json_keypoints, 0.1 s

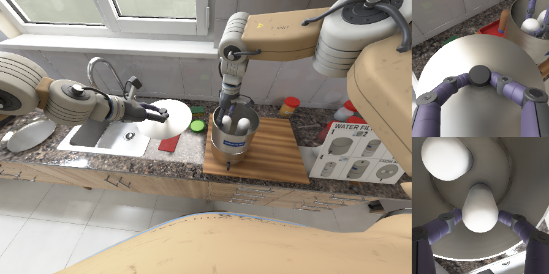R 468 -138 282, 0 -1 -100, -71 70 0, 44, tips 0 -31 145, 0 30 146. L 447 100 371, 51 -54 -67, -72 -69 0, 20, tips 0 18 145, 0 -18 145. Base. Head -7 54. Camera 89 -8 709, 58 -7 -81, -12 -99 0
{"right": {"points": [468.3, -137.3, 401.9, 491.0, -160.6, 282.0, 445.5, -115.6, 281.7], "thumb": [0.0, -31.0, 145.5], "index": [0.0, 29.7, 145.8]}, "left": {"points": [385.0, 164.9, 451.1, 432.3, 86.8, 370.7, 461.0, 114.2, 370.8], "thumb": [0.0, 17.9, 145.2], "index": [0.0, -18.4, 144.9]}, "base": [0.0, 0.0, 0.000], "head": [-0.120, 0.949]}

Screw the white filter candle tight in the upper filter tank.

{"right": {"points": [468.4, -137.4, 406.6, 498.4, -154.1, 286.6, 438.4, -121.4, 286.6], "thumb": [0.0, -33.0, 145.4], "index": [0.0, 33.2, 145.8]}, "left": {"points": [384.9, 165.0, 451.4, 437.5, 92.1, 371.0, 455.7, 109.4, 371.1], "thumb": [0.0, -9.5, 131.9], "index": [0.0, 22.7, 119.9]}}
